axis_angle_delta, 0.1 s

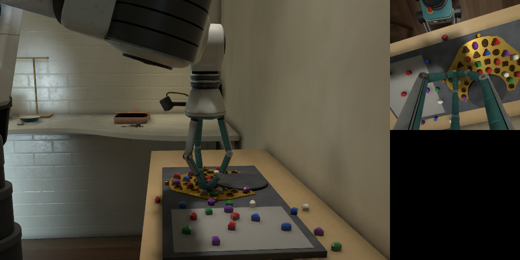R 438 89 37, 0 0 -100, 60 80 0, 0, tips 0 -3 197, 4 5 200, -5 4 200. Base. Camera 468 -741 301, -6 98 -17, 100 6 0

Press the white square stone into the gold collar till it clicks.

position: 0.0 -0.1 -1.4; rotation: -0.35 0.89 -0.28 0.4; gripper: 0.0; thumb: 0.0 0.5 0.0; index: -0.9 -0.7 -0.4; middle: 0.8 -0.6 -0.4
base: 0.0 0.0 0.0
